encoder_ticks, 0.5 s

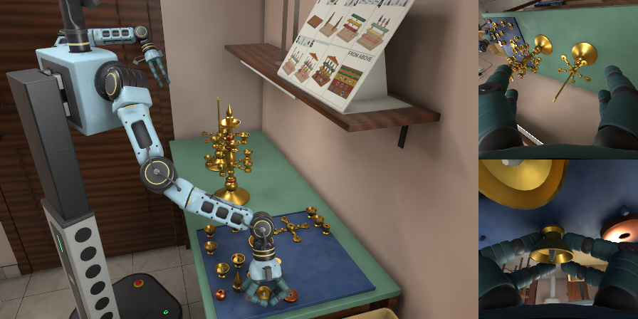R joints -17 38 40 54 17 -65 -10, 126 -731 16, -24 -33 -91, 81 -58 0, 19, tips 19 -23 109, 19 12 108, -19 11 108, -19 -11 108. L joints 116 67 -111 102 132 -72 -95, 460 199 420, -2 -59 -81, 56 66 -50, 112, tips 19 66 131, 19 -66 131, -19 -66 131, -19 66 131. Torso joints 851. Base. Camera -369 -1130 782, 63 63 -45, 71 -71 -1
1857,2476,2507,2659,2240,1308,1938,19,19,-23,109,19,12,108,-19,11,108,-19,-11,108,3368,2806,787,3213,3549,1225,967,112,19,66,131,19,-66,131,-19,-66,131,-19,66,131,851,0,0,2048

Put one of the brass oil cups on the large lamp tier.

1738,2441,2556,3004,2230,1094,1991,2,19,-19,108,19,8,106,-19,8,106,-19,-8,106,3367,2805,787,3212,3550,1225,967,112,19,66,131,19,-66,131,-19,-66,131,-19,66,131,851,0,0,2048
